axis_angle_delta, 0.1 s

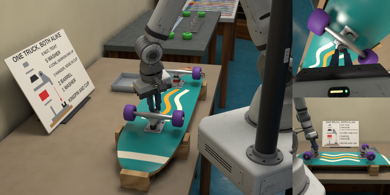R 302 276 956, 20 -16 -97, -1 99 -16, 13. Base. Camera -651 718 1489, 83 -36 -43, -41 -91 -3

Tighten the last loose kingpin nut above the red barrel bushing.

position: 0.0 -0.3 0.0; rotation: 0.19 -0.16 -0.97 29.7; gripper: 0.9
base: 0.0 0.0 0.0
